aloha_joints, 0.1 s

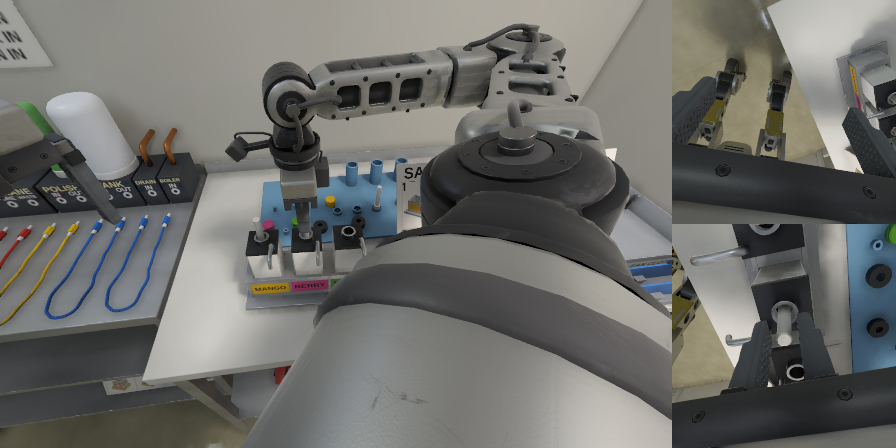R joints 75 90 -78 132 -92 89 5, 296 -342 196, 0 0 -100, 60 -80 0, 24. L joints 117 -1 -99 80 -62 87 -103, 396 -78 335, 0 0 -100, 0 -100 0, 110. Torso joints 462. Base. Head -61 46. Camera 80 -70 536, 34 -61 -72, -87 -49 0
[2.048, -0.010, -1.723, 1.390, -1.073, 1.516, -1.791, 1.00, 1.315, 1.569, -1.356, 2.306, -1.599, 1.545, 0.094, 0.21, 0.462, 0.000, 0.000, 0.000, -1.057, 0.798]

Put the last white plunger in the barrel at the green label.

[2.048, -0.010, -1.723, 1.390, -1.074, 1.516, -1.791, 1.00, 1.322, 1.570, -1.347, 2.306, -1.588, 1.557, 0.094, 0.21, 0.462, 0.000, 0.000, 0.000, -1.057, 0.798]
